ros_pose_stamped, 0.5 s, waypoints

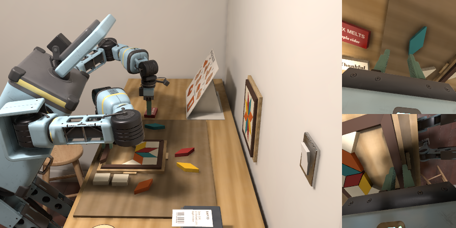R 298 -45 883, 1 0 -100, -100 9 -1, 18. L 473 264 901, -1 0 -100, -4 -100 0, 45. Base. Camera 461 -1446 1600, 6 92 -39, 100 -7 -1
right_pose: {position: {x: 0.2985, y: -0.0450, z: 0.8825}, orientation: {x: -0.673, y: 0.739, z: -0.004, w: 0.002}}
right_gripper: {position: 0.0184}
left_pose: {position: {x: 0.4732, y: 0.2642, z: 0.9008}, orientation: {x: 1.000, y: -0.020, z: -0.005, w: 0.001}}
left_gripper: {position: 0.0452}
base: {forward: 0.0000, left: 0.0000, turn_left: 0.000}

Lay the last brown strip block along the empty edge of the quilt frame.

right_pose: {position: {x: 0.2973, y: -0.0454, z: 0.8751}, orientation: {x: -0.672, y: 0.741, z: -0.003, w: 0.002}}
right_gripper: {position: 0.0106}
left_pose: {position: {x: 0.4732, y: 0.2642, z: 0.9010}, orientation: {x: 1.000, y: -0.020, z: -0.005, w: 0.001}}
